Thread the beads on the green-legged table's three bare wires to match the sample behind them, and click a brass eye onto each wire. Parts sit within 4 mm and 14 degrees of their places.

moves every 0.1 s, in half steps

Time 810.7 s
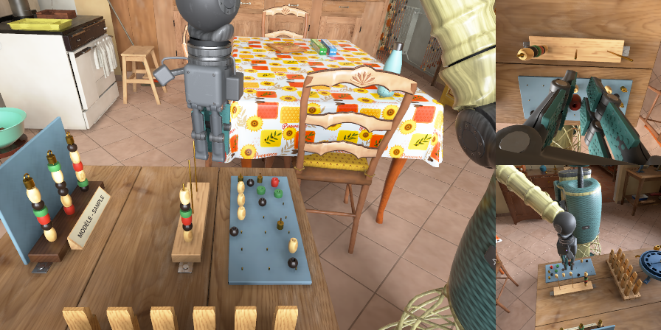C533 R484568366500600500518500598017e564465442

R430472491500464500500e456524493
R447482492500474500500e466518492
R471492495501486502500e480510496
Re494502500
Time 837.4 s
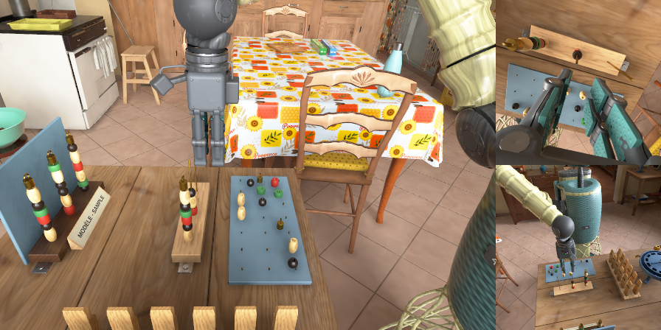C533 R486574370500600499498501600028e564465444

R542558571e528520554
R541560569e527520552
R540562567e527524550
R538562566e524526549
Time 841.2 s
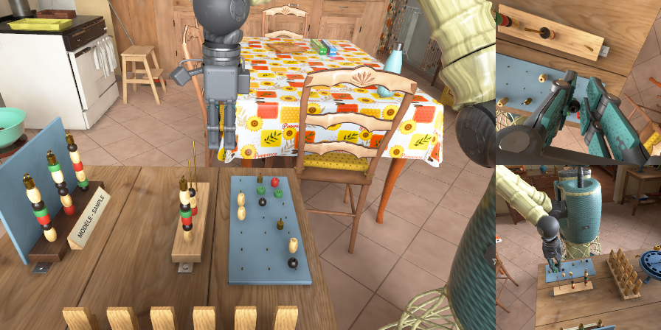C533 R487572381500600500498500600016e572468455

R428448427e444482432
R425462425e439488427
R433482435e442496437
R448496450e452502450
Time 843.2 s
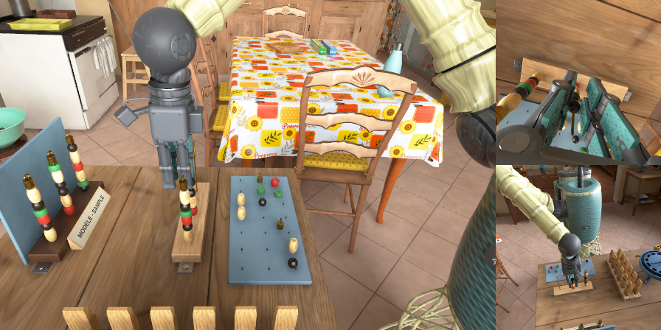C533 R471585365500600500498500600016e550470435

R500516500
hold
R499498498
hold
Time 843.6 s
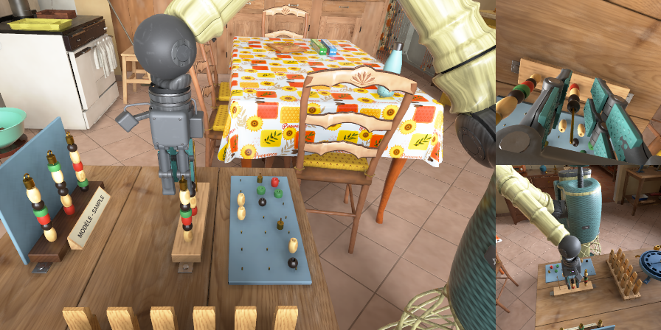C533 R471586365500600500498500600028e549470435

hold
hold
R525498500
R554496499e530486515
R582496499500508500500e545476515
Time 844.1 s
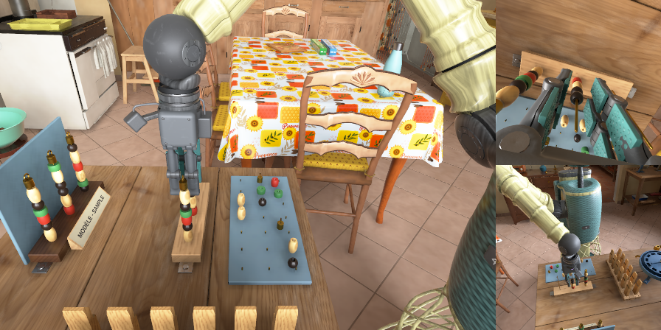C533 R476586365500600500498500600028e552469436

R595500495500520500500e554466504
R596510484500538500500e550456478
R591518471499552498500e541450451
R587526464499558498500e534448430
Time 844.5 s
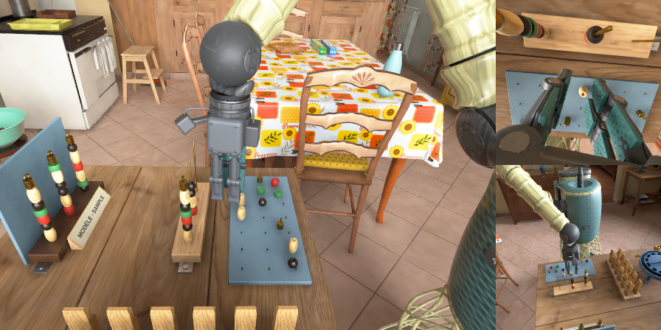C533 R496588361499600500523500597028e562459432

R585528458499560498500e532450416
R582528455499560498500e529452407
R580530453500558500500e525456402
R567526460500548500500e520468414
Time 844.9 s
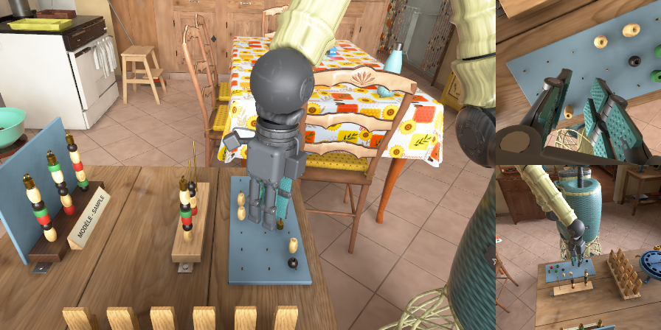C533 R513594352499600500563500578028e569448411

R549520469499536498500e515478434
R526512483499520498500e506492467
Re499500492
hold
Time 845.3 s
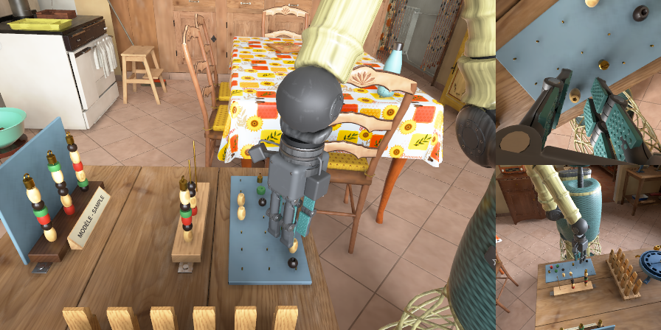C533 R520597348500600500575500566028e571445402

hold
R499508498
R499518498
R499524498
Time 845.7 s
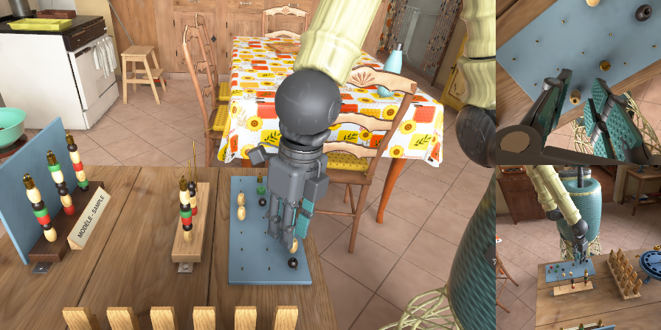C533 R520599348500600500575500566028e570446401

R500524500
R500516500
R500510500
hold
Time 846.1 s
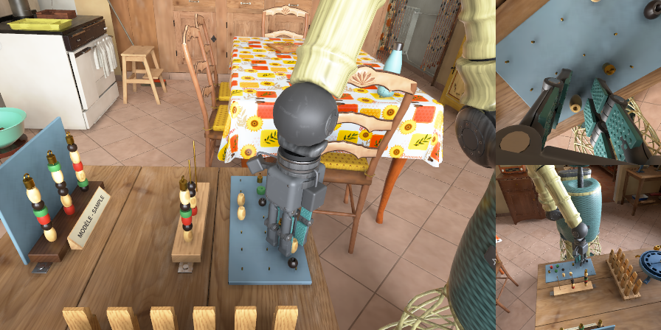C533 R520603348500600500575500566028e567447398

hold
R500500500500500500483
hold
hold
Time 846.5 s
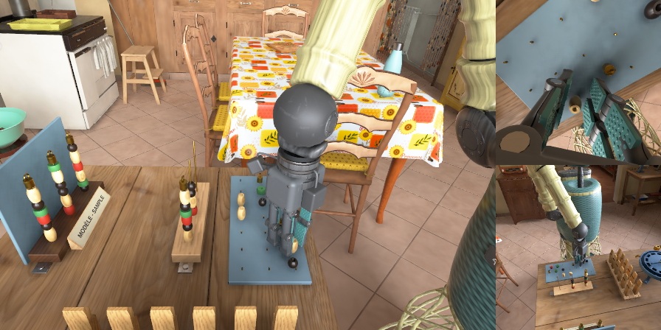C533 R520603348500600500575500566017e567447398

hold
hold
R502498499500500500494
hold
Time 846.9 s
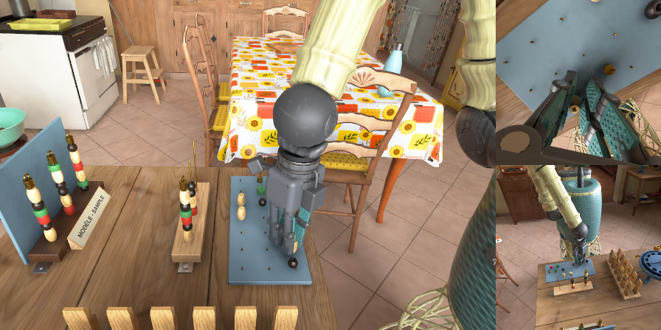C533 R520603348500600500575500566016e567447398

R500500500
hold
hold
hold
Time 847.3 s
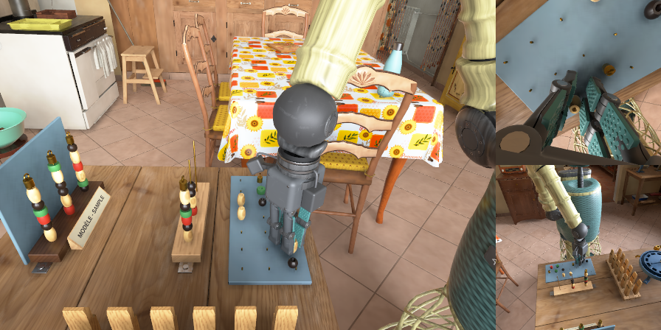C533 R520603348500600500575500566016e567447398

R499474498
R494448500500498500500e535492543
R474430510500486500500e530500572
R447426519500472500500e512514589
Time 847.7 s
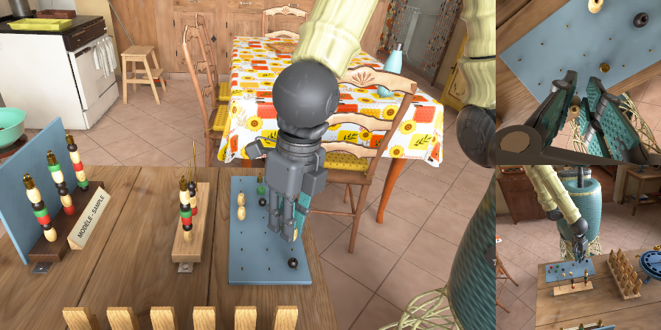C533 R518594348500600500572500569016e572446406

R428430523500462500500
R422436525500458500500
R421442528500456500500
R419444528502456499500e472538564
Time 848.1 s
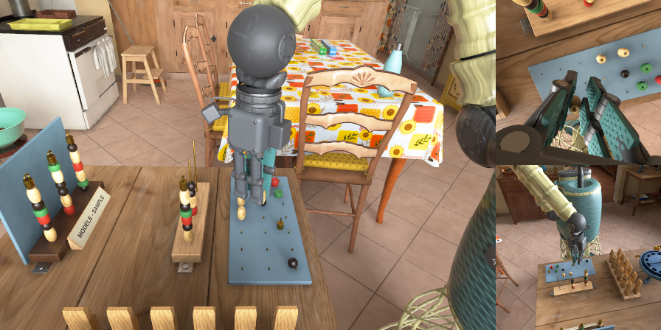C533 R502579354500600499548501587016e570452424

R416448527503456501500e470538556
R416450527501456502500
R416454527500456500500
R417460529500458500500
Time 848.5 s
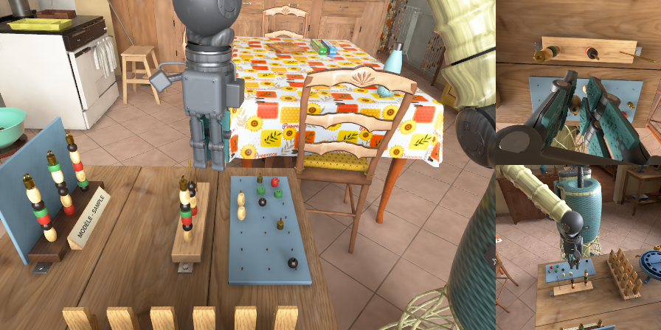C533 R484568360500600500518500598016e563460435

R426474526501464502500e466534524
R445484518501474502500e469528516
R470492510501486502500
R490498501
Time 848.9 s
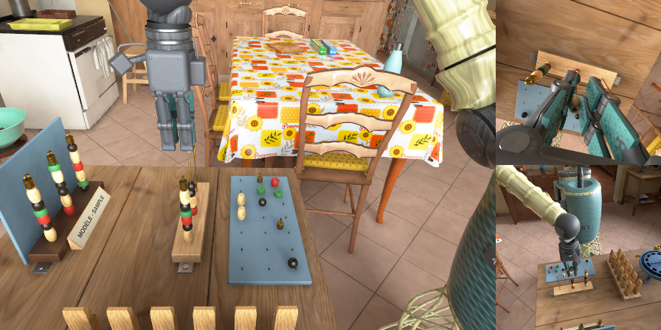C533 R472564365500600500498500600016e557466439

hold
hold
R500514500
R500526500
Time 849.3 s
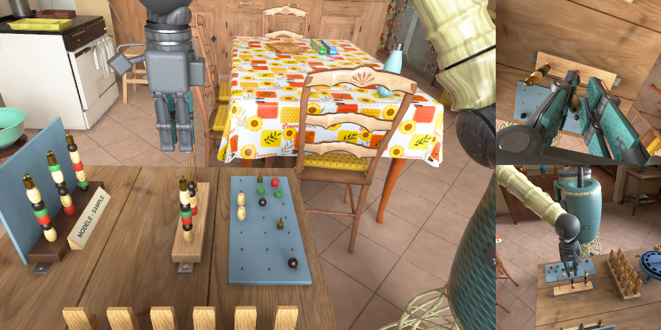C533 R472565365500600500498500600016e557466439

R502528499
R502526499
R500536500
R499550498e479514499
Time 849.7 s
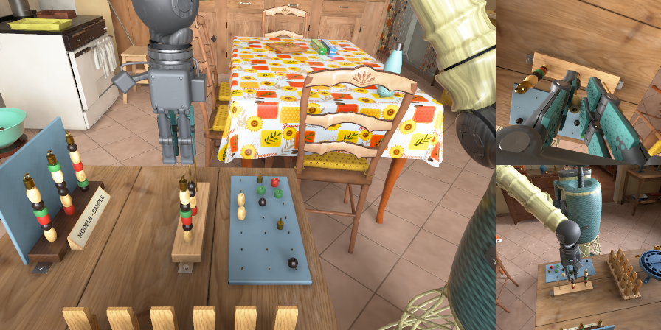C533 R472572365500600500498500600016e555467438

R499552498e479516499
R502542499500500500512e482512497
R502524499
hold
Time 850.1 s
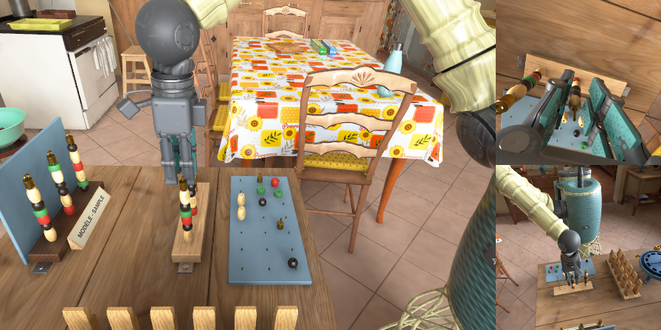C533 R472581365500600500498500600028e551470437

hold
hold
hold
R525496500
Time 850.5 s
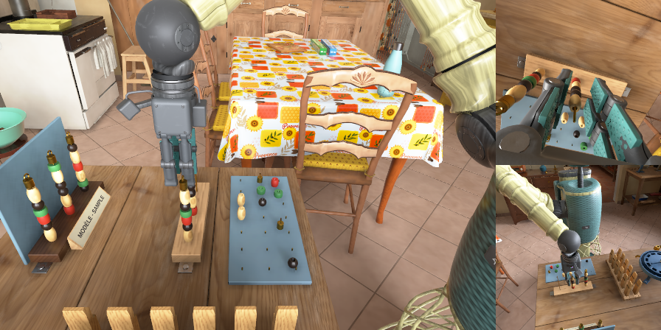C533 R472581365500600500498500600028e551470437

R555496501
R583498509e549484528
R597508519e557488540
R591526540e556496549
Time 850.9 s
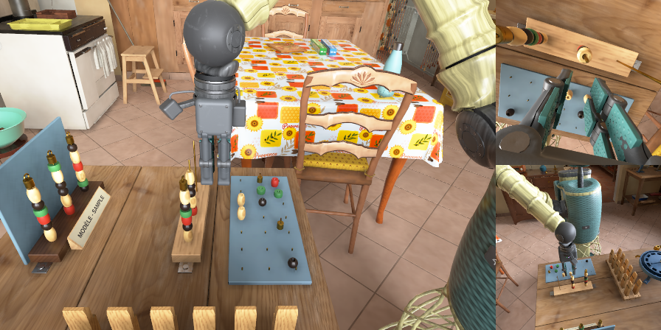C533 R490582368499600500498500600028e561467443

R581540556e549506554
R568552566e542516558
R556554568e537520555
R542546560e529520545
